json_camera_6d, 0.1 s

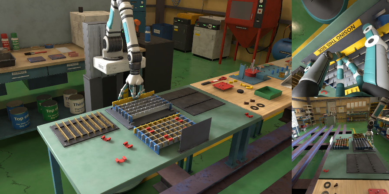R -71 -3 1560, -3 92 39, 59 33 -74, 2, tips 0 -8 147, 89 -29 145, 7 7 147, -5 7 148, -89 -29 145. Base. Camera 703, 3 -91 -41
{"arm": {"position": [-0.071, -0.003, 1.560], "rotation": [0.807, -0.210, 0.552, 0.590, 0.331, -0.736], "gripper": 0.002, "thumb": [0.000, -0.008, 0.147], "index": [0.089, -0.029, 0.145], "middle": [0.007, 0.007, 0.147], "ring": [-0.005, 0.007, 0.148], "little": [-0.089, -0.029, 0.145]}, "base": [0.000, 0.000, 0.000]}

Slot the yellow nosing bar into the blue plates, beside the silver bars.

{"arm": {"position": [-0.071, 0.002, 1.561], "rotation": [0.807, -0.210, 0.552, 0.590, 0.331, -0.736], "gripper": 0.000, "thumb": [0.000, 0.001, 0.142], "index": [0.089, -0.029, 0.146], "middle": [-0.001, -0.001, 0.141], "ring": [0.003, -0.003, 0.140], "little": [-0.089, -0.029, 0.145]}, "base": [0.000, 0.000, 0.000]}
